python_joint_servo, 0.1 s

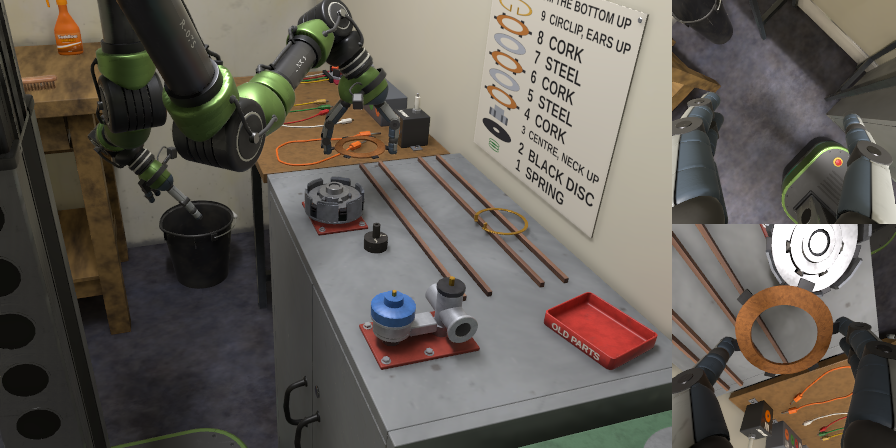R joints -48 22 87 -37 -92 -118, 490 140 1010, 0 1 -100, -93 36 0, 109, tips 0 -61 145, 12 62 148, -12 69 147. L joints 102 -9 75 37 -93 9, 145 509 738, 33 33 -88, 63 -77 -5, 126, tips 0 75 145, 12 -74 147, -12 -74 147. Torso joints 747. Base. Camera 101 -938 1500, 26 82 -50, 96 -29 2
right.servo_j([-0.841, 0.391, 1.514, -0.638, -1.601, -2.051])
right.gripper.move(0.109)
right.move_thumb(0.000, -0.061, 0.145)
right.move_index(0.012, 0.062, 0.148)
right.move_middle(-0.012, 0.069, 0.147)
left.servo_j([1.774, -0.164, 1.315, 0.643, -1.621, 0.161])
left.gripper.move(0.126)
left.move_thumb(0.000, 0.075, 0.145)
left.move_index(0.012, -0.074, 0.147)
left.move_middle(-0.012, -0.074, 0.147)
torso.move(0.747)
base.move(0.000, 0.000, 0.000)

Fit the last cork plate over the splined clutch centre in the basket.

right.servo_j([-0.859, 0.280, 1.677, -0.691, -1.764, -1.947])
right.gripper.move(0.095)
right.move_thumb(0.000, -0.059, 0.146)
right.move_index(0.012, 0.057, 0.149)
left.servo_j([1.773, -0.163, 1.314, 0.643, -1.620, 0.161])
